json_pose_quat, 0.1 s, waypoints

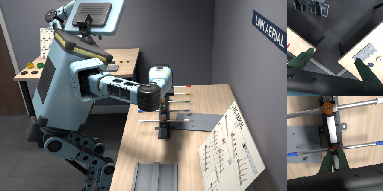R 413 -310 867, 0 0 -100, -90 43 0, 15. L 290 356 1136, 0 0 -100, 0 100 0, 110. Base. Camera -213 -1485 1628, 36 81 -46, 90 -43 -7
{"right": {"position": [0.413, -0.310, 0.867], "rotation": [0.000, 0.535, -0.845, -0.001], "gripper": 0.015}, "left": {"position": [0.290, 0.356, 1.136], "rotation": [0.000, 0.000, 1.000, 0.000], "gripper": 0.110}, "base": [0.000, 0.000, 0.000]}

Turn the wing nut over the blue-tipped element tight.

{"right": {"position": [0.414, -0.311, 0.867], "rotation": [0.002, 0.526, -0.850, -0.002], "gripper": 0.011}, "base": [0.001, 0.000, 0.000]}
